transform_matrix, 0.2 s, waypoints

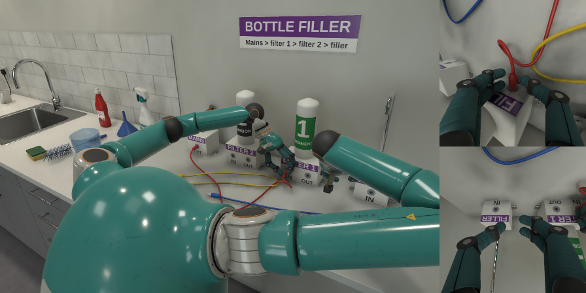R 493 -302 138, 68 -7 -73, 2 100 -7, 22, tips 0 -20 145, 12 19 146, -12 19 146. L 574 -90 53, 3 -52 -86, 2 86 -52, 25, tips 0 22 146, 12 -20 147, -12 -20 147. Base. Camera -294 -436 628, 72 52 -46, 56 -83 -6
right matrix: -0.728 0.023 0.685 0.493 -0.033 0.997 -0.069 -0.302 -0.684 -0.072 -0.726 0.138; gripper: 0.022; thumb: 0.000 -0.020 0.145; index: 0.012 0.019 0.146; middle: -0.012 0.019 0.146
left matrix: -0.999 0.022 0.025 0.574 0.006 0.857 -0.516 -0.090 -0.033 -0.516 -0.856 0.053; gripper: 0.025; thumb: 0.000 0.022 0.146; index: 0.012 -0.020 0.147; middle: -0.012 -0.020 0.147
base: 0.000 0.000 0.000

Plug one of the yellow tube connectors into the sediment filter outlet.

right matrix: -0.728 0.023 0.685 0.493 -0.033 0.997 -0.069 -0.302 -0.684 -0.073 -0.725 0.138; gripper: 0.023; thumb: 0.000 -0.021 0.145
left matrix: -0.999 0.024 0.046 0.560 -0.002 0.869 -0.494 -0.064 -0.052 -0.493 -0.868 0.081; gripper: 0.023; index: 0.012 -0.019 0.147; middle: -0.012 -0.020 0.146
